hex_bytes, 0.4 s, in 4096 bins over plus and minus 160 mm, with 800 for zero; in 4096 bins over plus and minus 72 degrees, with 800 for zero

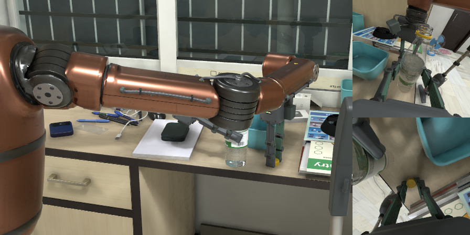R 261 691 1399, 0 100 0, 58 0 82, 30. L 155 610 1406, 88 39 -26, -28 0 -96, 60. Camera 713, -1 37 93, 100 3 0

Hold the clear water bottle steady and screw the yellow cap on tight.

7FE7FF800800800800D858008028018008008009B9
